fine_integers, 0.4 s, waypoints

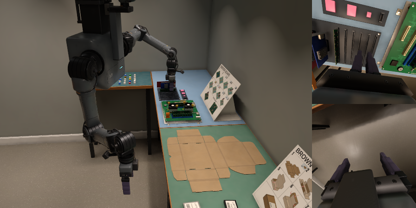R 313 -447 99, 0 0 -100, 24 -97 0, 94. L 247 640 79, 0 0 -100, 34 -94 0, 16. Base. Camera 673 -1230 897, -25 86 -45, 96 28 -1
31303,-44734,9932,31151,3786,42,9400,24707,64022,7934,-30933,-5464,-38,1599,0,0,0

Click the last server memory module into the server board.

31320,-44738,9919,31148,3784,34,9400,20011,72230,6417,-30933,-5464,-38,1599,13,4,-1
